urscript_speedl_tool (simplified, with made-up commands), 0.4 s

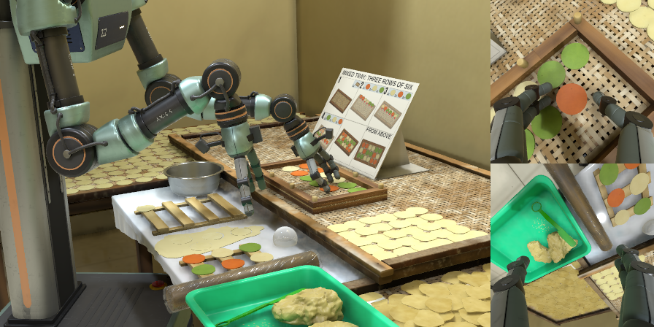R -5 425 1286, 20 98 -2, 11 0 99, 126, tips 0 -75 146, 12 74 147, -12 74 147. L 201 562 1791, 49 87 -8, -34 11 -94, 62, tips 0 40 145, 12 -38 147, -12 -40 147. Base. Camera 653, -1 27 96, 100 5 0

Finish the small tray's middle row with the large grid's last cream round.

right: speedl(in_tool([0.000, 0.000, 0.000, 0.00, 0.00, 0.00]), a=5)
right: rq_move(0)
right: set_thumb([0.000, 0.000, 0.000])
right: set_index([0.000, 0.000, 0.000])
right: set_middle([0.000, 0.000, 0.000])
left: speedl(in_tool([0.008, 0.000, -0.048, -0.01, 0.00, 0.02]), a=5)
left: rq_move(128)
left: set_thumb([0.000, 0.000, 0.000])
left: set_index([0.000, -0.003, 0.000])
left: set_middle([0.000, 0.000, 0.000])
set_base([0.000, 0.000, 0.000])
